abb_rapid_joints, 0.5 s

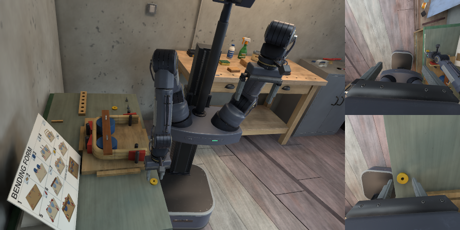R joints -1 40 -17 116 -24 23 -1, 398 -270 779, -1 0 -100, 17 -98 0, 52. L joints -41 35 -3 42 -15 115 33, 446 21 1259, 0 0 -100, 0 -100 0, 110. Torso joints 497. Base. Camera 1125 -388 1601, -83 16 -54, 9 98 16
T_ROB_R: MoveAbsJ [-0.6,40.3,-17.0,115.6,-23.6,23.1,-0.5], vmax, fine, tool0;
T_ROB_R: g_MoveTo 51.8;
T_ROB_L: MoveAbsJ [-41.0,35.0,-3.0,42.0,-15.4,114.9,33.2], vmax, fine, tool0;
T_ROB_L: g_MoveTo 110.0;
Set_torso [496.8];
Set_base [0.0,0.0,0.0];

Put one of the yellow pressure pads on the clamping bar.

T_ROB_R: MoveAbsJ [0.6,42.0,-16.7,115.1,-23.6,21.3,-0.9], vmax, fine, tool0;
T_ROB_L: MoveAbsJ [-40.9,35.1,-3.0,41.9,-15.4,115.0,33.2], vmax, fine, tool0;
Set_base [-0.2,-0.1,0.0];
